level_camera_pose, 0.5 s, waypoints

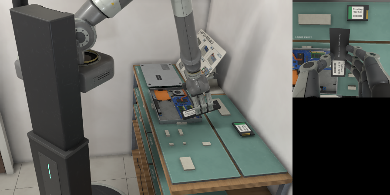R 298 719 1150, 32 94 8, 14 3 -99, 32, tips 0 -33 177, 30 22 179, 0 23 179, -30 23 179. Base. Camera 837, 2 51 86, 100 -5 0
R574680538532594508514503401032t500500500i500500500m500500500r500500500 B500500500

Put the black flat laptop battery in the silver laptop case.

R562680547526596510563491423017t500518495i500489497m500490497r500491497
